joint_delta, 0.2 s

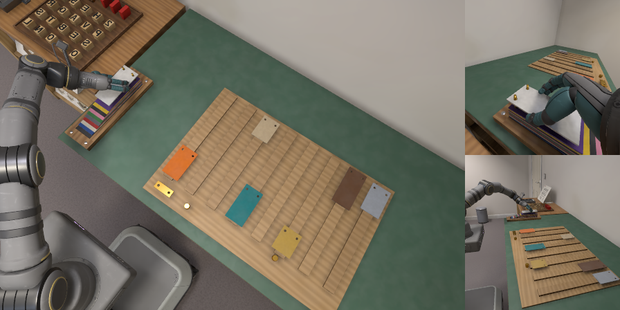R joints -38 58 17 57 109 -84 -17, 570 290 926, 64 1 -77, 14 -99 10, 49, tips 13 8 104, 18 66 105, 4 73 106. Torso joints 511. Base. Camera 331 -273 1702, 30 17 -94, 58 -81 4

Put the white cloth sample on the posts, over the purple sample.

R502513500503498511514485t500507500i500500500m499494499 B500500500
